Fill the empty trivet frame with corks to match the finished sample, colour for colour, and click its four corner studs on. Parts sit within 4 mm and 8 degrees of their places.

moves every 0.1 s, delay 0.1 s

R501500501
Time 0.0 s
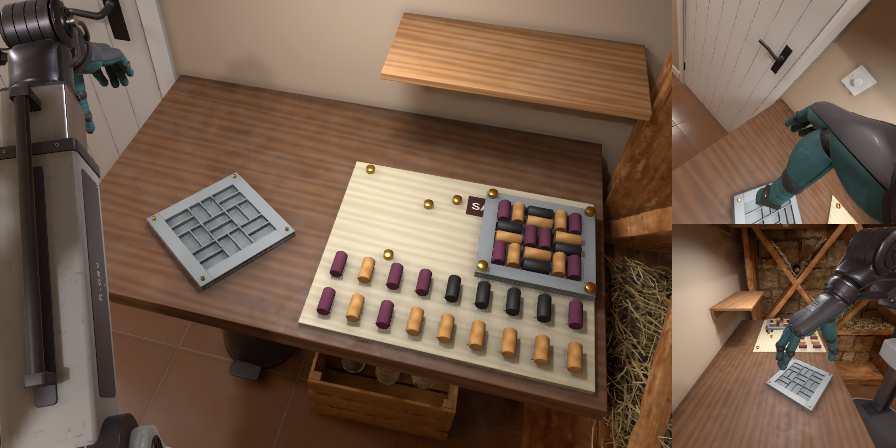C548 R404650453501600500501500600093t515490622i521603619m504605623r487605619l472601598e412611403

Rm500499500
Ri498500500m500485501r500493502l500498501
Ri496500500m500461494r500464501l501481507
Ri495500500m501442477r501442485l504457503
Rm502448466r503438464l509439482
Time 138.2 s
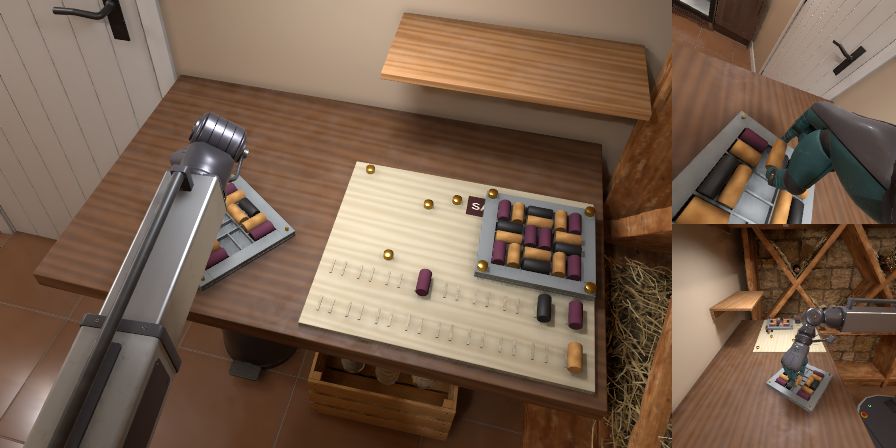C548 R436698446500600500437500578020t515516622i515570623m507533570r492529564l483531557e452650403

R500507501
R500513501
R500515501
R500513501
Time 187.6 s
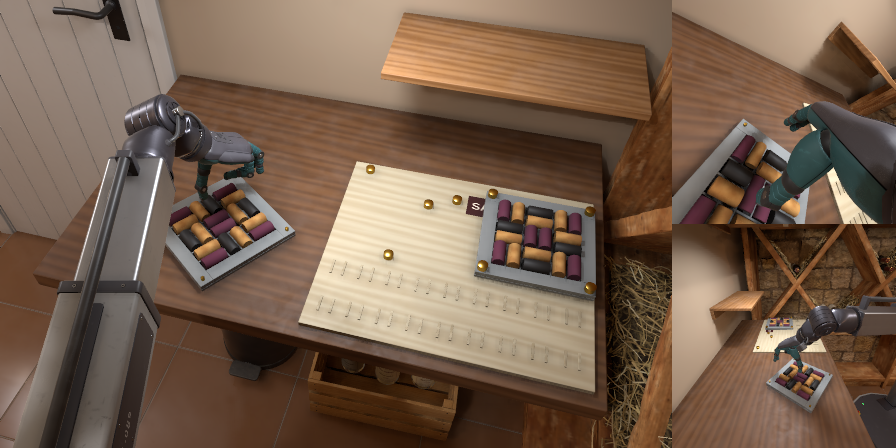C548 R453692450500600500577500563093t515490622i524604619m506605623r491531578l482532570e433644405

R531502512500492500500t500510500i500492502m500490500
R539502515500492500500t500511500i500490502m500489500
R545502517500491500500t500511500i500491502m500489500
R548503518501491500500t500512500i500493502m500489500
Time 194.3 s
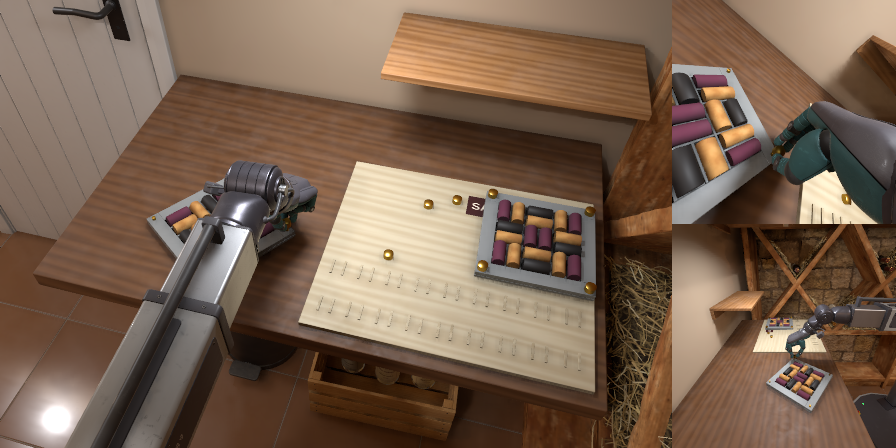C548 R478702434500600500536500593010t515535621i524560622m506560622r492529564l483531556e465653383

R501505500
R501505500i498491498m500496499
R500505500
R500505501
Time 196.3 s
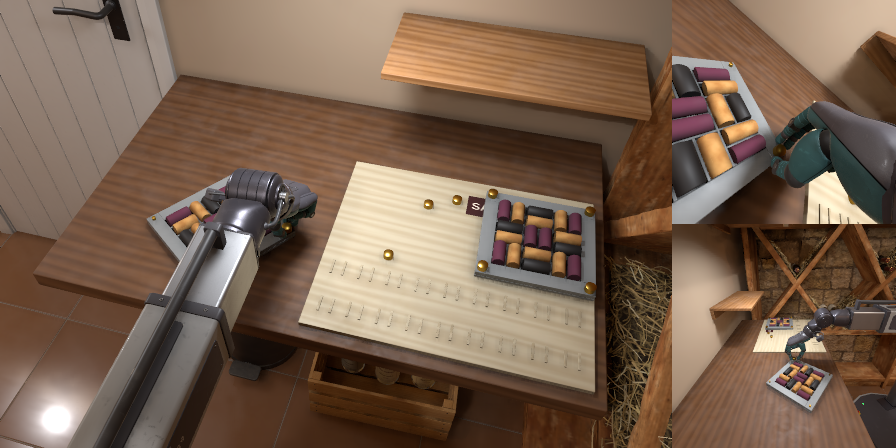C548 R478705434500600500536500593023t515529621i523567623m506567622r492529566l483530558e464656383

R500487497i501505500l500502509
R500489488r499501503
R500496480l500501505
R499502485r499501503l500500504
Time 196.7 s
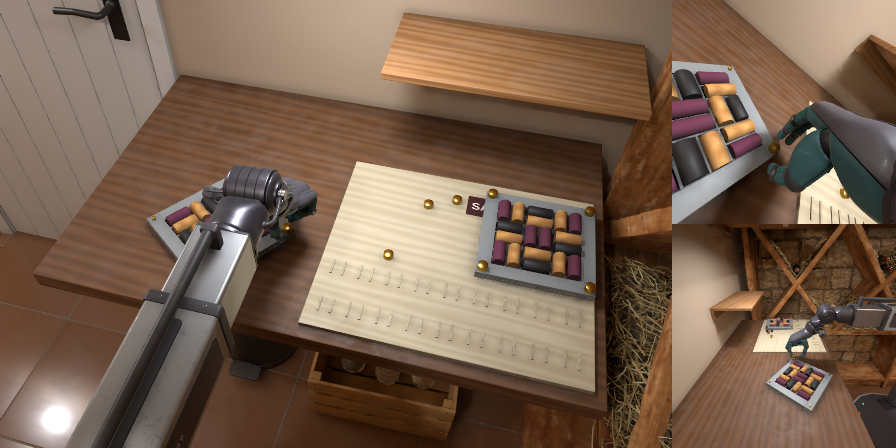C548 R478701430500600500536500593038t515521622i524574623m506574622r492530573l482531566e464653380

R500505494r500501503l500501502
R500505500r500501503l500501502
R500504501l501501502
R500503501
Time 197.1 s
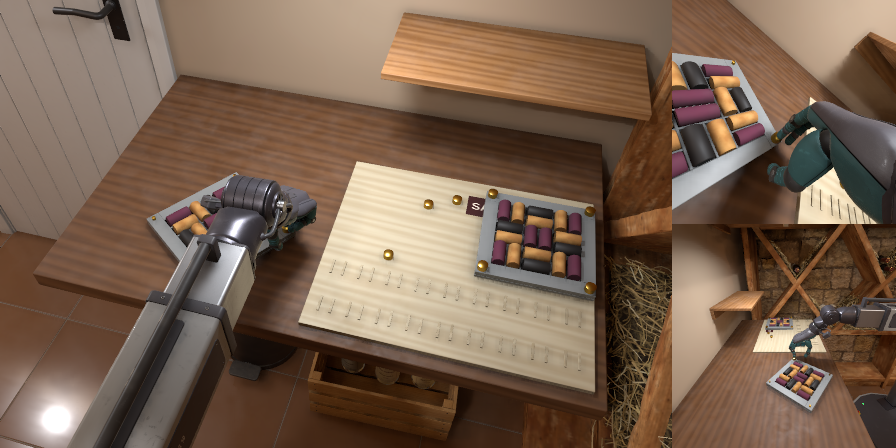C548 R478703427500600500536500593038t515521622i524574623m506574622r492531576l481532569e464654376

Rr500500501
hold
hold
R501492501i500500501
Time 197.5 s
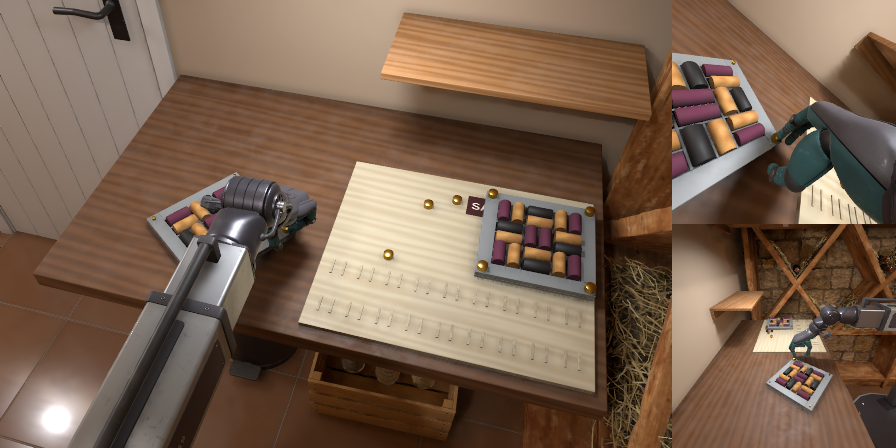C548 R478703427500600501536499593038t515521622i524574623m506574622r492532578l482532570e464654376

R504482500
R516481498499501500500
R530487496499503500500
R541494495500504500500i500500499
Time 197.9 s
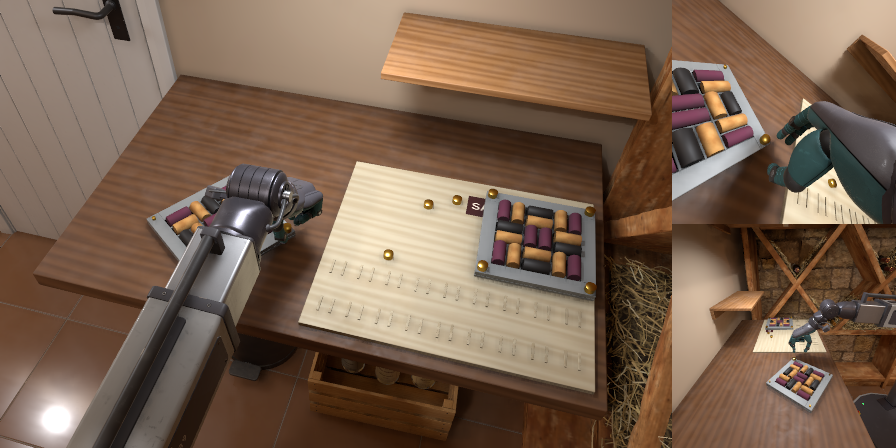C548 R482697427500600500537500593038t515521622i524574624m506574622r492532578l482532570e466649376

R546497494500504500500
R547499493500504500500
R546500493500504500500
R546502493500504499500
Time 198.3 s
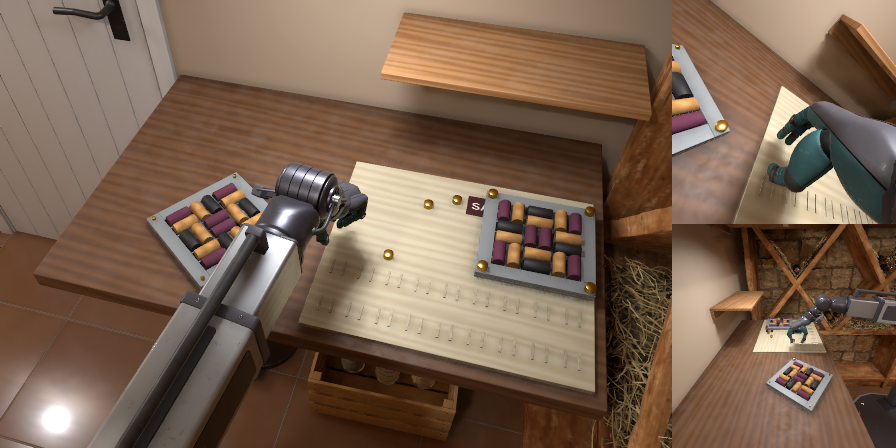C548 R501695424499600500543500590038t515521622i524574623m506574622r492532578l482532570e480648375

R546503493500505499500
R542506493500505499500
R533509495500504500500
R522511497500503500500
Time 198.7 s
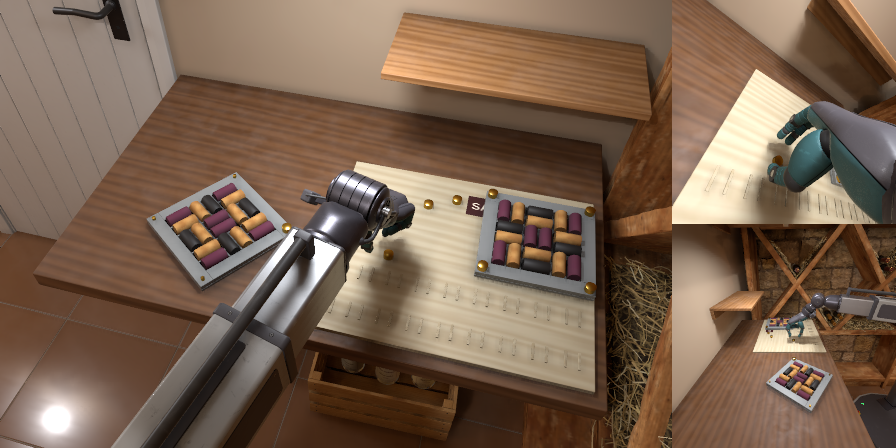C548 R520697420500600500548500588038t515521622i524574623m506574622r492532578l482532570e495649373

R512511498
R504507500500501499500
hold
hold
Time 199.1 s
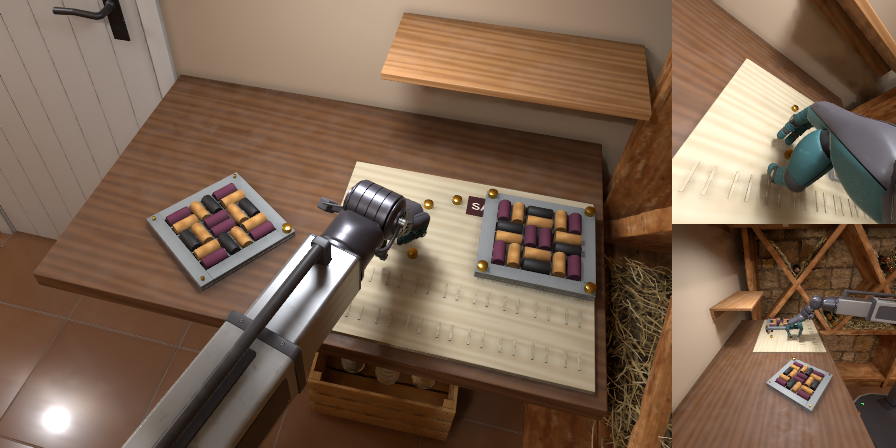C548 R524701420500600500550500586038t515521622i524574623m506574622r492532578l482532570e500652373

hold
R508500501
R516500502
R524500502
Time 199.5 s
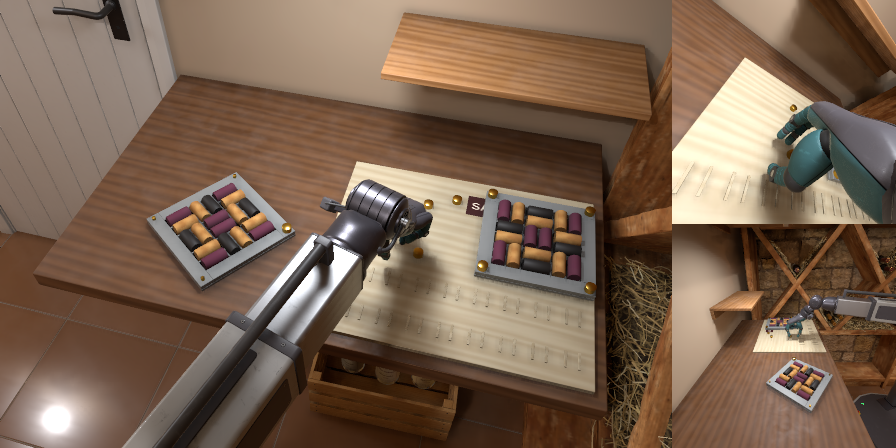C548 R527701420500600500550500586038t515521622i524574623m506574622r492532578l482532570e501652373

R527500502
R523500502
R515500502
R507500502
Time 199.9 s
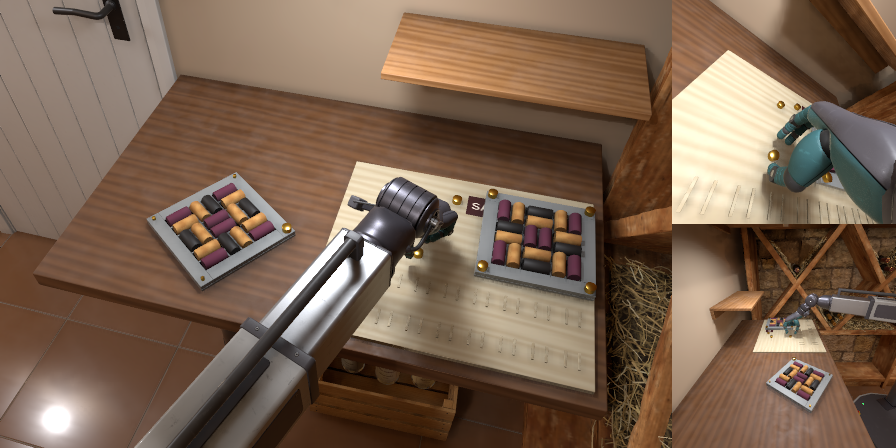C548 R536701421500600500550500586038t515521622i524574623m506574622r492532578l482532570e510652375

R503500501
hold
hold
R499508500t500502500m500499500
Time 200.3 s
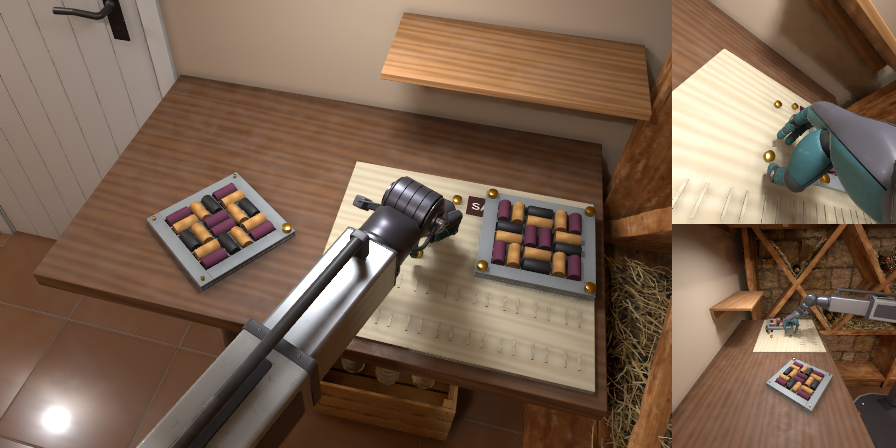C548 R538701421500600500550500586038t515521622i524574623m506574622r492532578l482532570e512652375

R498514500t500505500i500497500m500496500
R499515500t500509500i500493500m500492500
R500512500t500511500i500490500m500490500
R500508501t500511500i500490500m500489500
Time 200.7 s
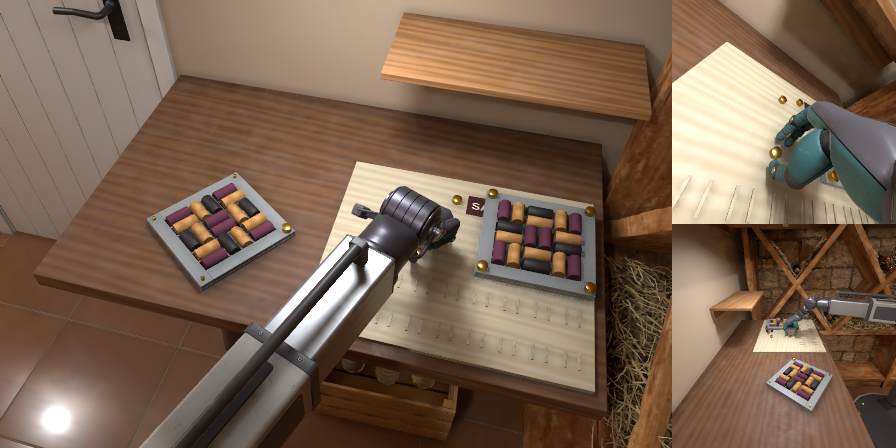C548 R537706420500600500550500586027t515527622i524570623m506569623r492532578l482532570e511656375

R500505501t500509500i500490499m500491500
Rt500504500i500496500m500496500
Rt500499500m500501500
Rt501505498i499500500m500498499r500499499
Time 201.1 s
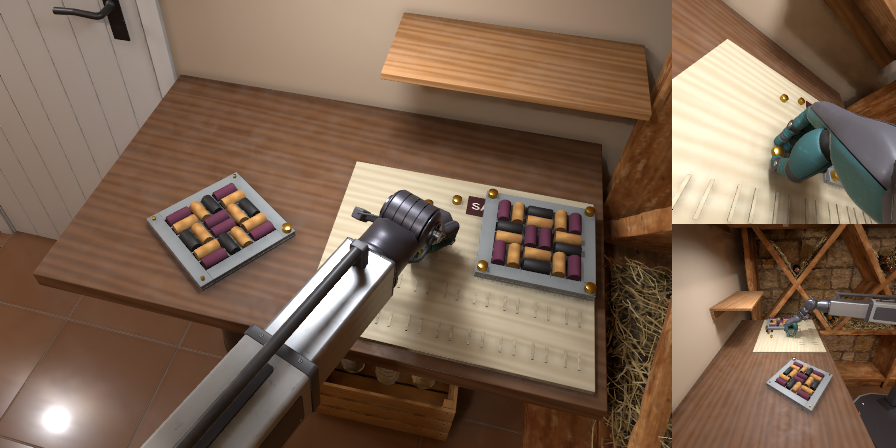C548 R537707420500600500550500586013t515534623i524562623m506561623r492532578l482532570e512657375

Rt501510496i499496499m500494498r500499496l501499497
Rt502515494i498494498m499492497l502499496
Rr500499496
Rt501514495i499493498r500499496l502500496
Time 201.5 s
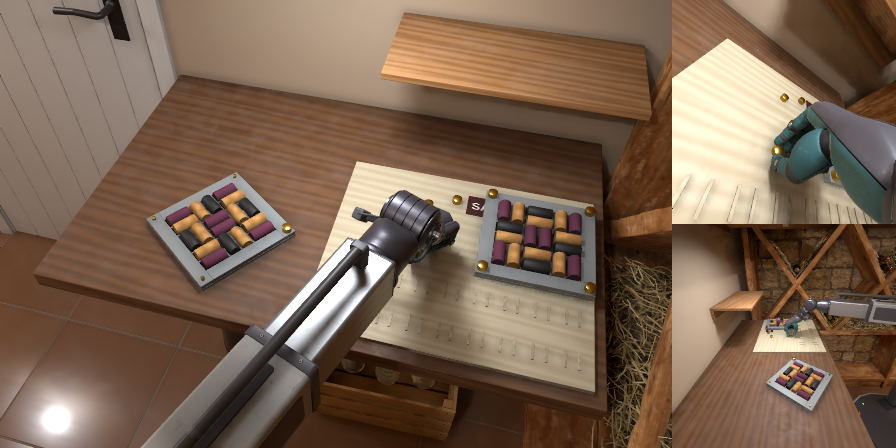C548 R537707421500600500550500586011t515535621i524561623m506559622r492531576l482531568e512658375

R500500501r500499496l501499496
R499491501r500499496l501499496
R497480500499501500500r500499496l501499496
R488472498499505500500r500499496l501500497
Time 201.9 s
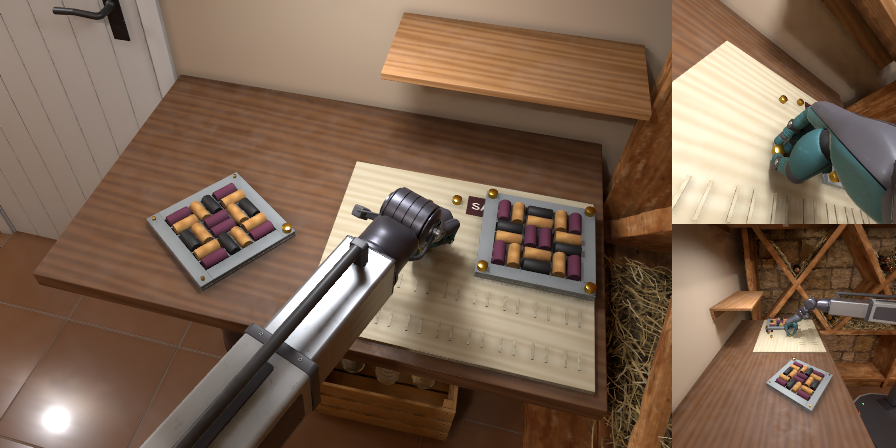C548 R537706421500600500550500586010t515536621i524562622m506559622r492530572l483530563e511656375

R476471497500508500500t501512495i498492498r500499496l501500497
R461479496500509500500r500499496
R452490494500510500500
R448496493500510500500t501512496r500500496l500501499
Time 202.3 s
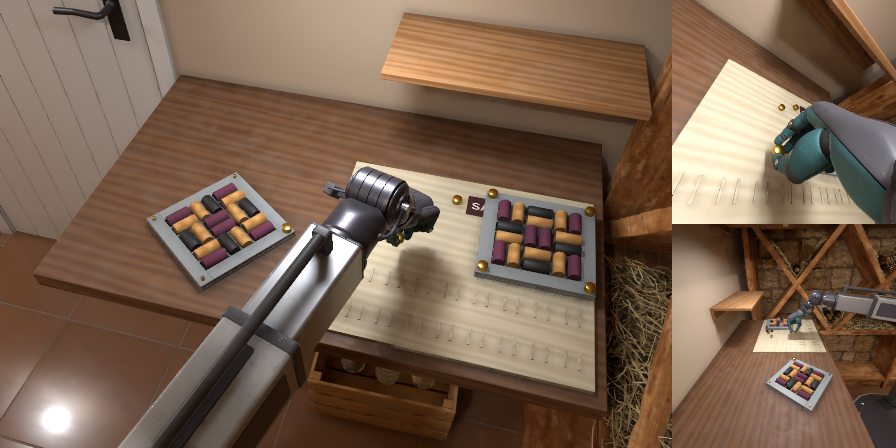C548 R525695419500600500560500580009t515536621i524562623m505559622r492528567l484530559e501647374

R448499493499510500500
R447500493499510500500
R447500493500510501500
R447501493500510501500r499500497l500501500
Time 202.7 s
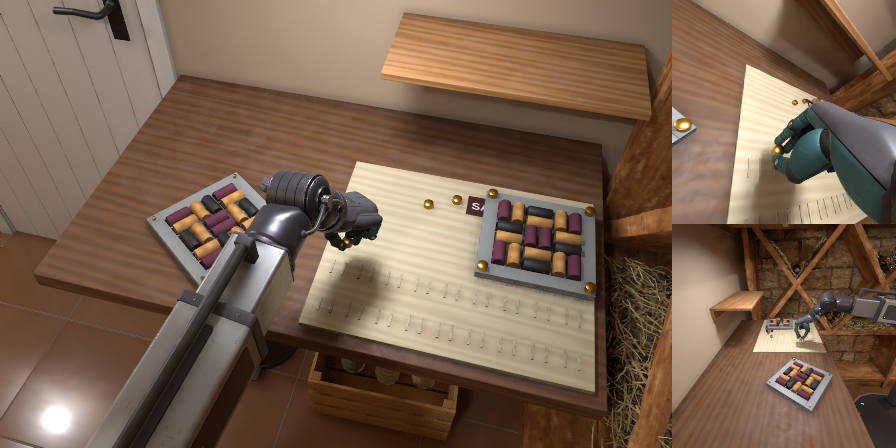C548 R505694416501600500570500571009t515536621i523562623m505559622r492529565l483531557e478647371

R448501493499509501500
R448500493499509501500
R448500493499510500500
R447501493499510500500
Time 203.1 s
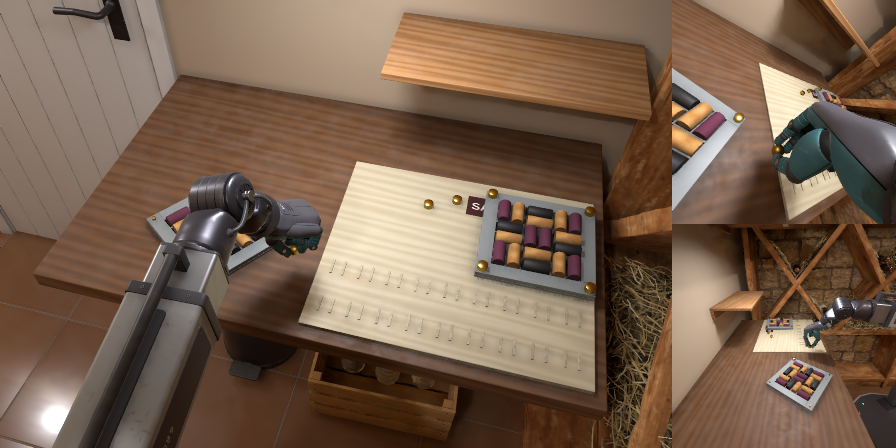C548 R480694412500600500581499558009t515536621i523562623m505559622r492529564l483531556e457647368

R448501493499510501500
R448502493499510501500
R449504494499509501500
R454509495499509501500
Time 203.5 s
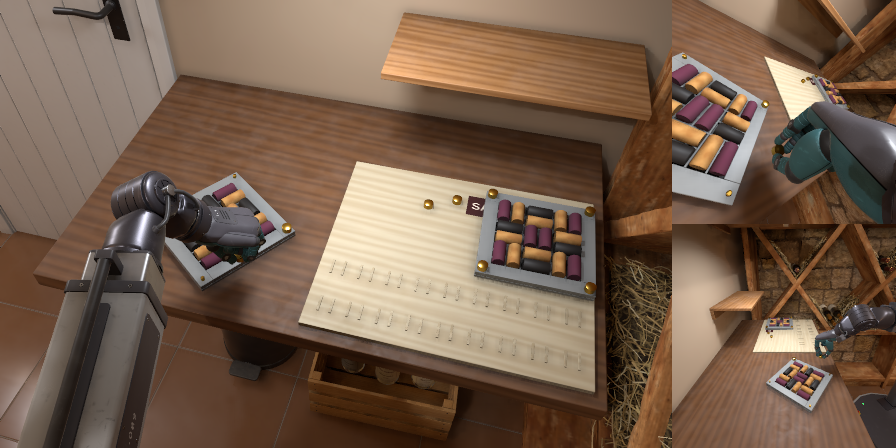C548 R457694408501600501589499545009t514536621i523562623m505558622r492529564l483531556e436647367

R463513496499509501500
R476515497499508501500
R488513499499505501500
R496508500499503501500
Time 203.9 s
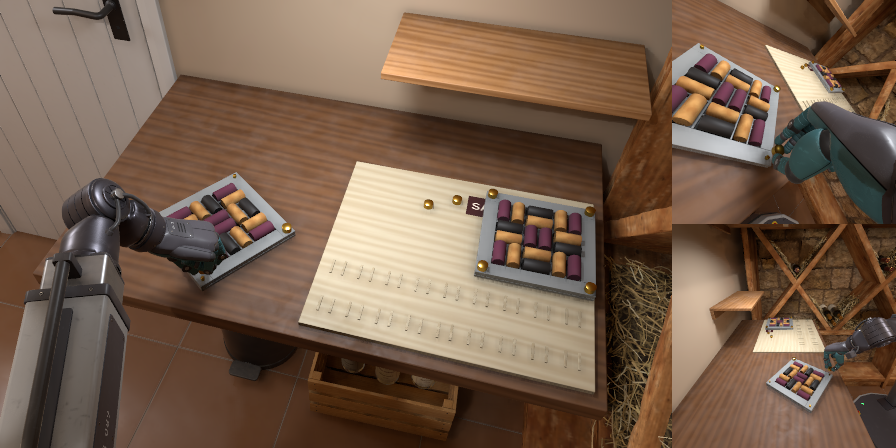C548 R444699406501600500594499535009t514536621i523562623m505558622r492529564l483531556e422651368

R500503501t500507498i499494499m501497499
hold
hold
Rt500508497
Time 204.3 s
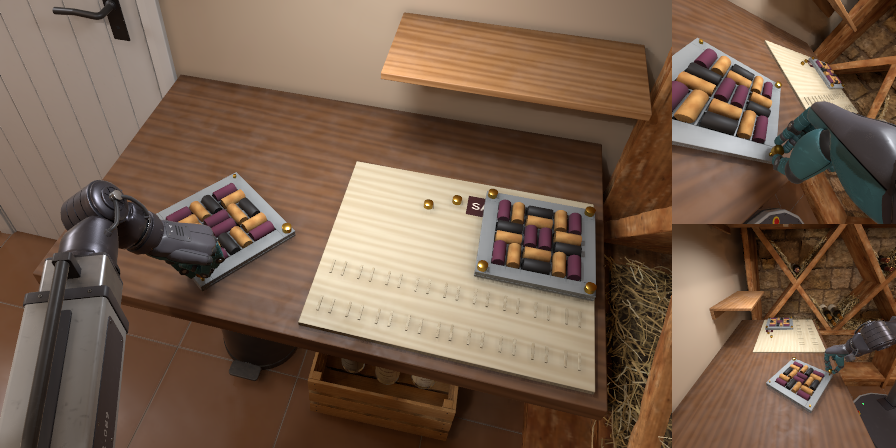C548 R443701406500600500595500532010t514535622i523561623m506559622r492529564l483531556e421652369

hold
R501501501
hold
R501500501
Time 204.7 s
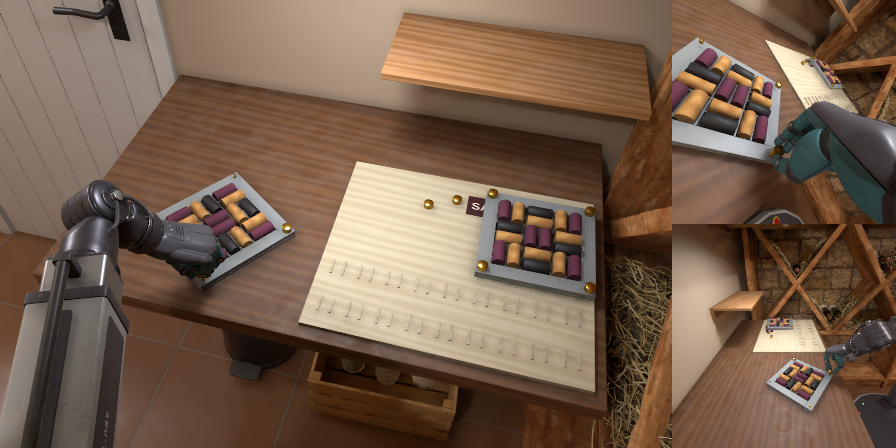C548 R443701406500600500595500532010t513535622i523561623m506558622r492529564l483531556e421652369

hold
R501500501
hold
R501502501
R501504501t503509497
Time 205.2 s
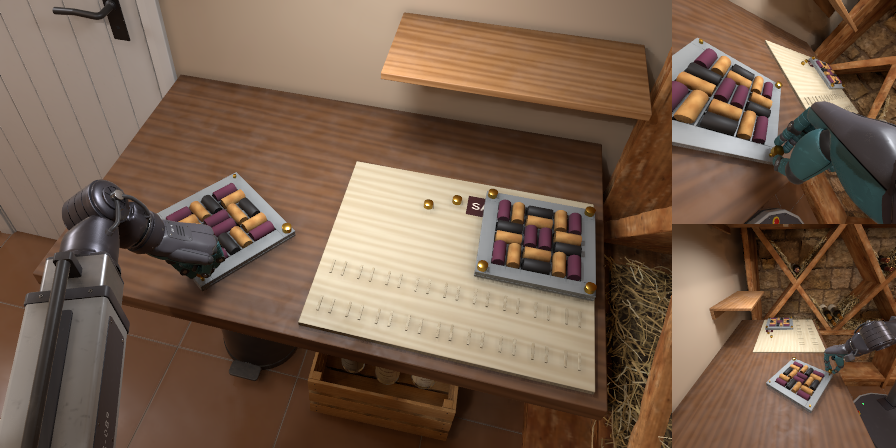C548 R443701406500600500595500532010t513535622i523561623m506558622r492529564l483531556e421652369

R501504501
R500504500
R500505500
R501505501
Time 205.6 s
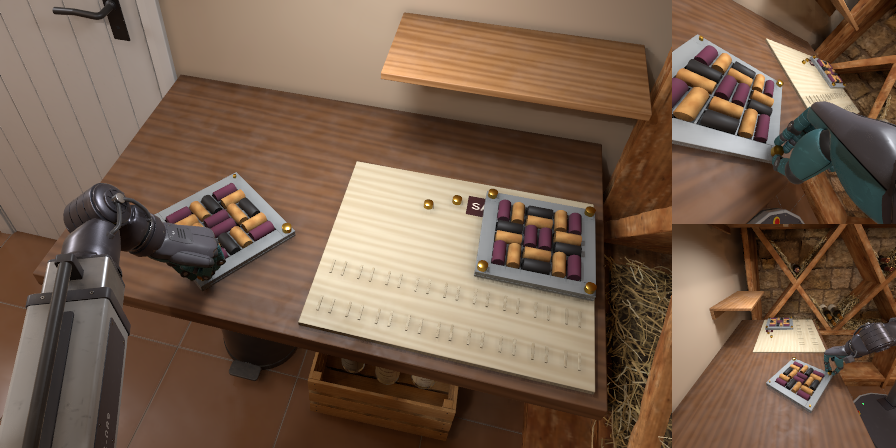C548 R443703406500600500595500532010t514534622i523561623m506558622r492529564l483531556e421654369

R501505501
R501505500
R501505500t502511496i499494498
R501504501
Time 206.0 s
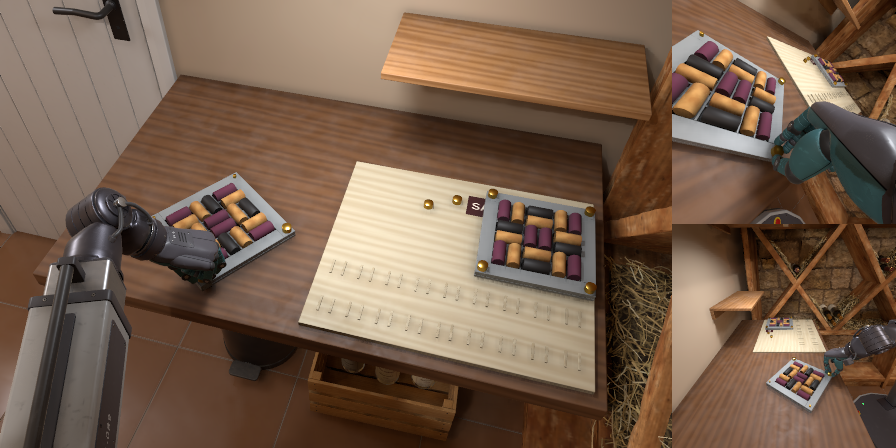C548 R443705406500600500595500532010t514535622i523561623m506558622r492529564l483531556e421655369

R500504501
Rt503512496i499493498m499496498
Ri499492498
Rt503512496
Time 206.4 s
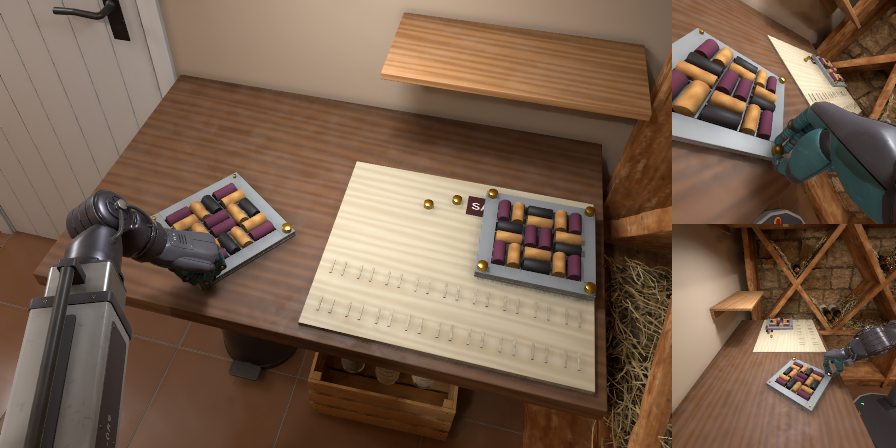C548 R443705406500600500595500532009t514535621i524561622m506558622r492529564l483531556e421656369

hold
R501501502t501506498i499496499m500498499r500500499
R501500502t500499500i499500500m501500500r500500501l501500500
Ri500501500m500501500r499500500l500500499
Ri500501500m500501500r500500499l499500500
Rt501500500i500501500m500501500r500500499l500500501
Rt501499500i500502500m500502500r500500501
Rt501494500i500505500m500506500l501500502
Rt501489500i500510500m500513500r500500503l501499505
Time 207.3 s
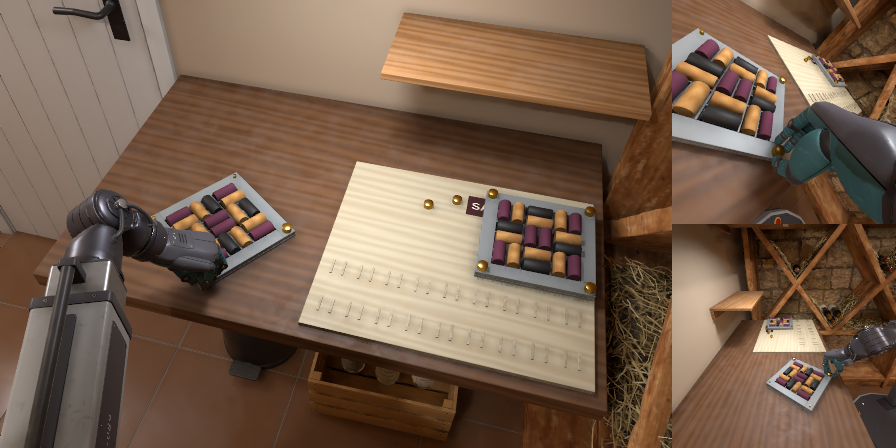C548 R443705406500600500595500532014t514532622i524564622m506560622r492529565l482531557e421656369

R501494501t501488500i500512501m500514501r500502509l501499507
R501484500t501493500i500508500m500509501l500500506
R509478504500498500500i500503500r500501506l500501504
R523480511500494500500r500501504l500500503
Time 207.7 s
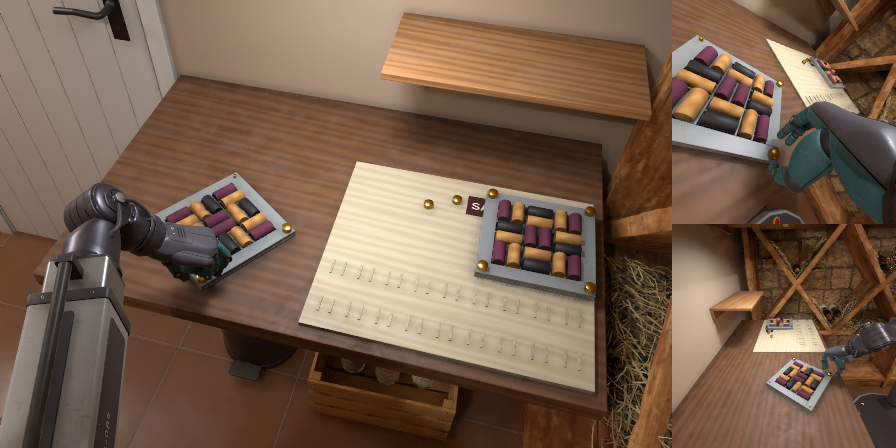C548 R443702406500600500595500532038t515522622i524575623m506573623r492530572l483530563e421653369

R536485517500492500500i500499500r500501504l500502507
R545492519500491500500
R549497521500491500500
R550500522501491500500
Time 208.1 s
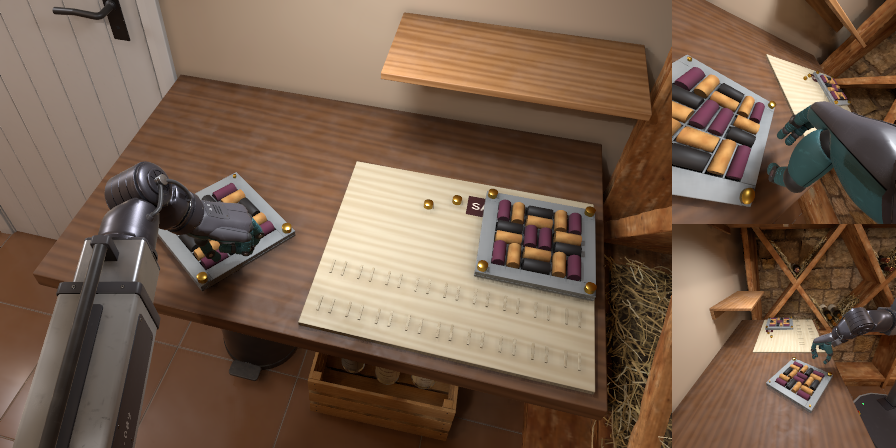C548 R459695413500600499590501544038t515521622i524574623m506574623r492531578l482532569e433648373

R551501522501491500500l500500501
R550501522501491499500
R550501522501491499500
R550501522501491499500
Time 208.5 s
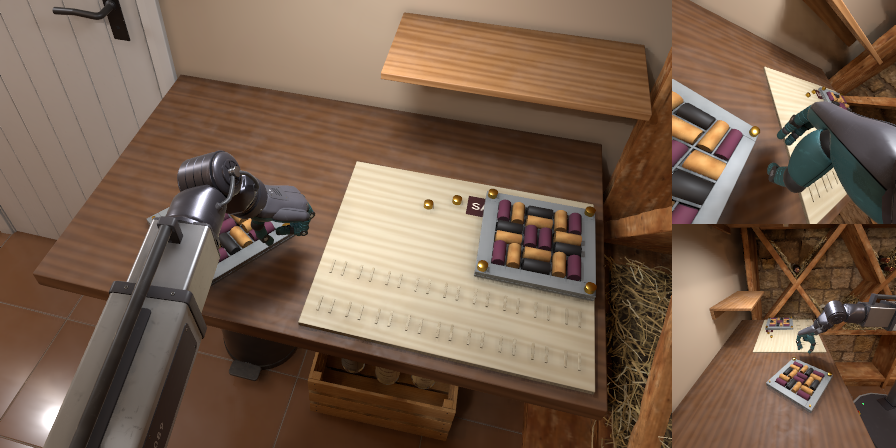C548 R481696423500600499583501555038t515521622i524574623m506574623r492531578l482532570e452648379

R550500522500491500500
R550500522500492500500
R550500522501492499500
R550501522501491499500
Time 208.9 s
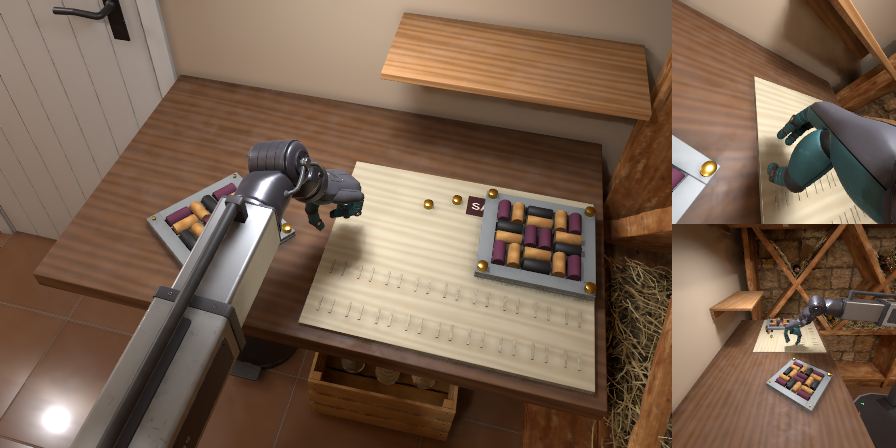C548 R502695432499600499576501565038t515521622i524574623m506574623r492531578l482532570e472647387

R550501522501491500500
R550501522501491500500
R550501522501491499500
R549502522501491499500
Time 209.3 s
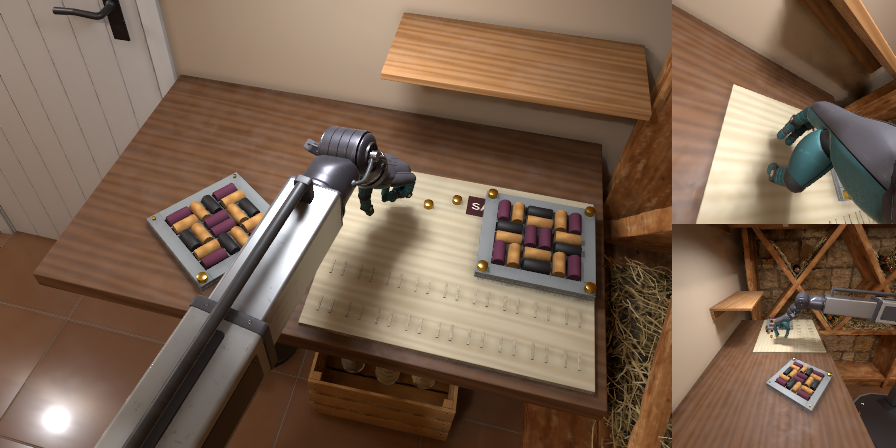C548 R523696441499600499566501575038t515521622i524574623m506574623r492531578l482532570e494647395

R546505521501491500500
R541508518501491500500
R531511514500492500500
R519512508500494500500
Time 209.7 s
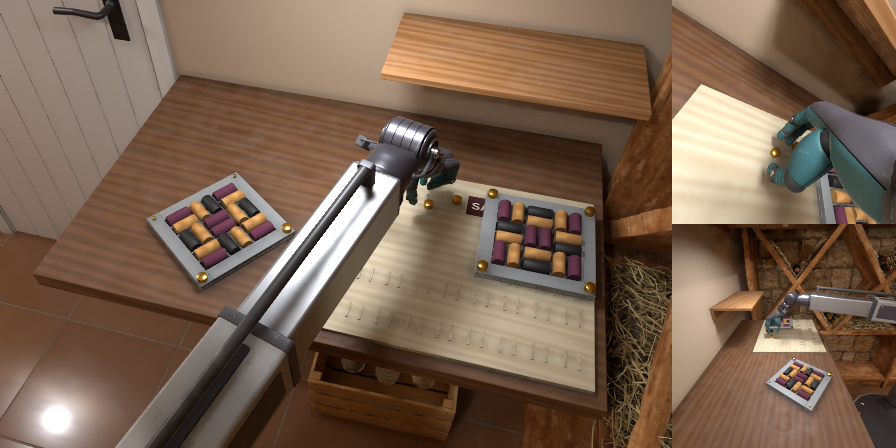C548 R542698449500600499555501583038t515521622i524574623m506574623r492531578l482532570e514649402

R508510504501497499500
R503505502501499499500
hold
hold
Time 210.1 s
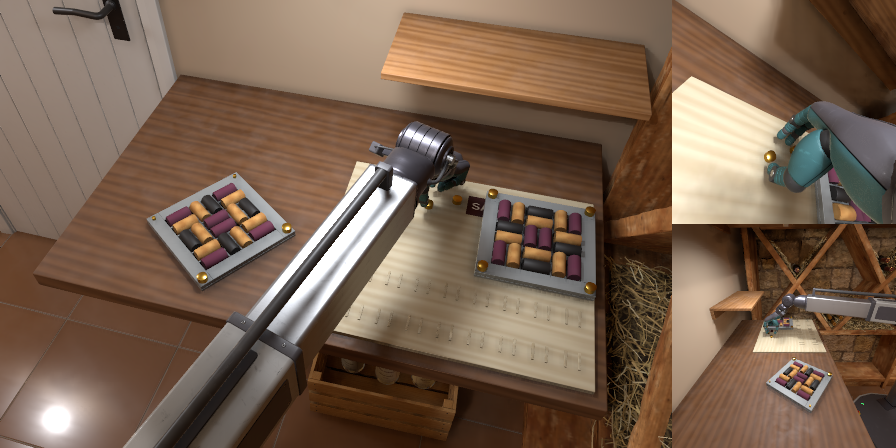C548 R545701451500600500552500586038t515521622i524574623m506574623r492531578l482532570e520652404

hold
hold
R499500500
hold
R499500500
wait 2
R500507500t500503500i500497500m501497500
R500514500t500506500i500494500m501493500
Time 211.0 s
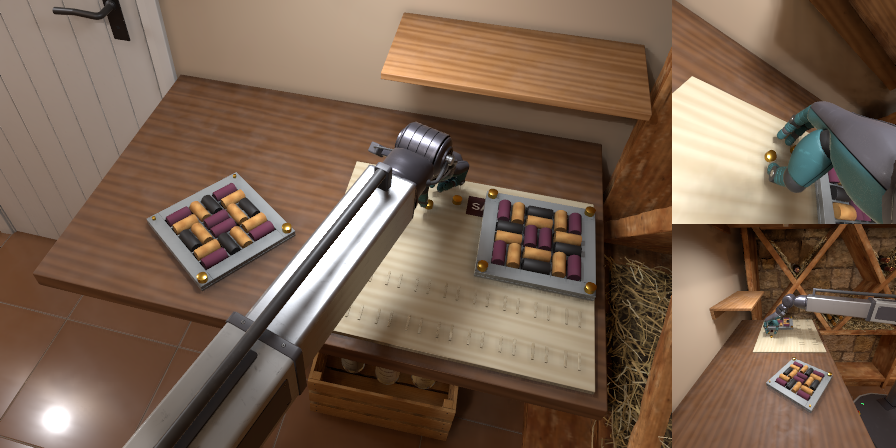C548 R545701450500600500552500586038t515521622i524574623m506574623r492531578l482532570e520652404

R500515500t500509500i500491500m500490500
R500511500t500511500i500490500m500489500
R500507500t500510500i500489499
R499505500t500508500i500495499m500495500
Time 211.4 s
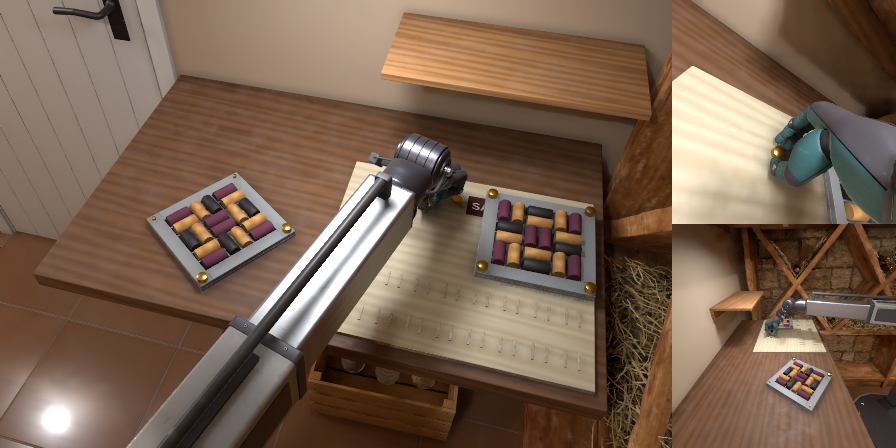C548 R545707450500600500552500586017t515531622i524564623m506563623r492531578l482532570e520657404

Rt500503500i500496499m500496500
R500503501t500503499i499499500m500497499
Rt501508496i499496499m499494497r500499496l501499497
Rt502514494i498494499m499493496l501499496
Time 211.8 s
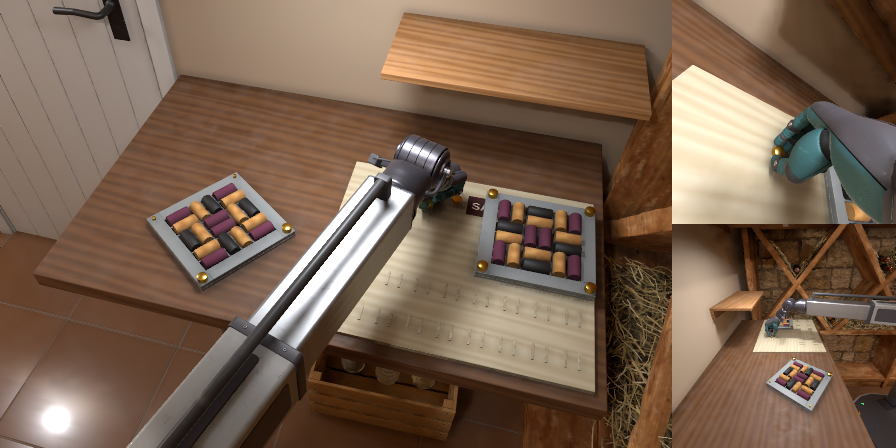C548 R545707450500600500552500586012t515533622i524561623m506560623r492531578l482532570e520657404

Rr500499496l502499496
Ri499493498r500499496l502499496
Rm500494498r500499496l501500496
R500500501r500499496l501499496
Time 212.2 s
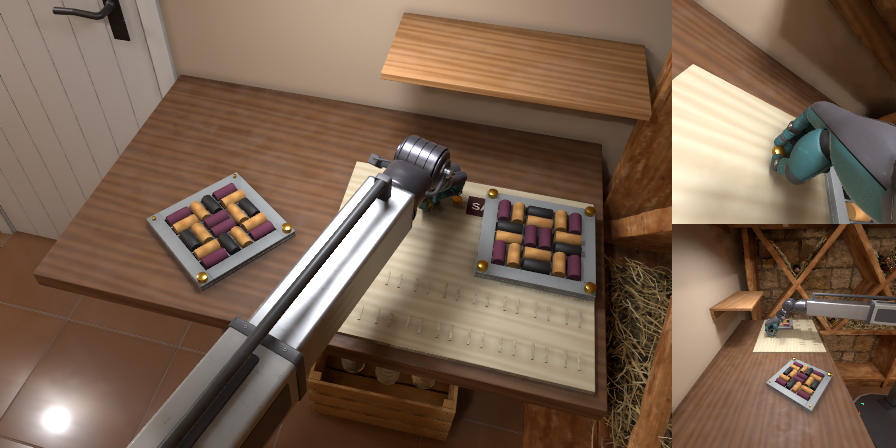C548 R545707450500600500552500586010t515535621i524561622m506559622r492530574l484531565e520658404

R500491501r500499496l501499496
R497480501r500499496l501500496
R487472503500502500500
R475471505500504500500t501512496r500499496
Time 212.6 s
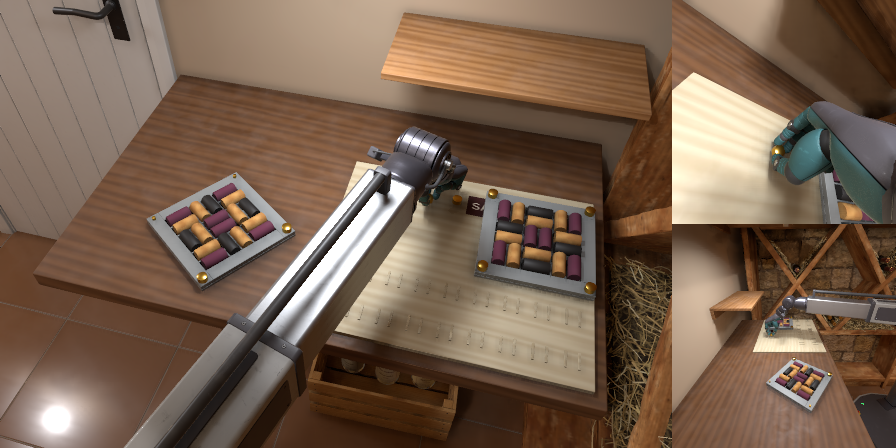C548 R544702450500600500552500585010t515535621i524560622m506559622r492529569l484530559e519654404

R461480508500505500500r500499496l500500498
R452489510500505500500
R447496511499504500500
R447499511499504500500
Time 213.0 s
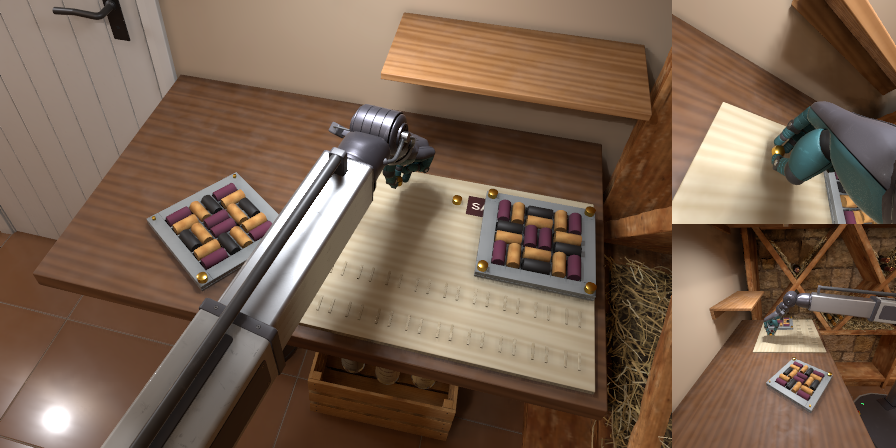C548 R527694454500600500558500581010t515535621i524560622m506559622r492528566l484530557e505647406

R447500512500505500500r500501498l500501500
R447500511500505501500
R447500511500505501500
R447500511500505500500
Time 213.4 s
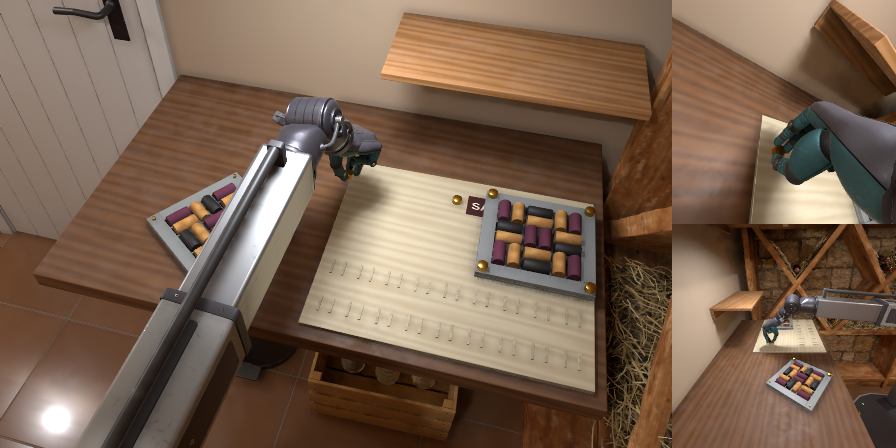C548 R504694458500600500564500577010t515535621i524560622m506559622r492528565l483531556e483646411

R447500511499505500500
R448500511499504500500
R448500511500504500500
R448501511500505501500
